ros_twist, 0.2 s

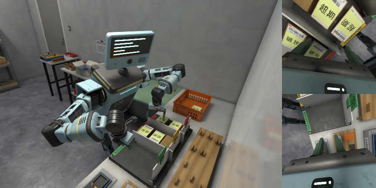R 465 -332 291, -2 34 -94, 100 7 0, 34. L 360 88 169, 4 -4 -100, -86 -51 -1, 110. Base. Camera 852 -727 885, -54 69 -48, 77 64 4

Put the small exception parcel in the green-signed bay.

right_twist: {linear: {x: 0.000, y: 0.000, z: 0.000}, angular: {x: 0.00, y: 0.00, z: 0.00}}
right_gripper: {position: 0.034}
left_twist: {linear: {x: 0.064, y: 0.230, z: -0.006}, angular: {x: -0.11, y: -0.11, z: 1.23}}
left_gripper: {position: 0.110}
cmd_vel: {linear: {x: 0.000, y: 0.000}, angular: {z: 0.00}}
